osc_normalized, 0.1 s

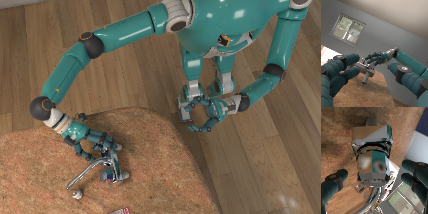R 484 -596 992, 56 54 -63, -3 77 63, 83, tips 0 -50 146, 12 50 147, -12 50 146. L 447 -284 1033, 20 -91 36, -92 -5 38, 45, tips 0 31 145, 12 -31 146, -12 -31 147. Camera 752 -471 1895, -39 10 -92, 24 97 1

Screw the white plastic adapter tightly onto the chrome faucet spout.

[-0.068, -0.060, 0.100, 0.000, 0.000, 0.000, -0.33, 0.000, 0.000, 0.000, 0.000, 0.000, 0.000, 0.000, 0.000, 0.000, 0.000, 0.000, 0.000, 0.000, 0.000, 0.000, 0.29, 0.000, 0.000, 0.000, 0.000, 0.000, 0.000, 0.000, 0.000, 0.000]
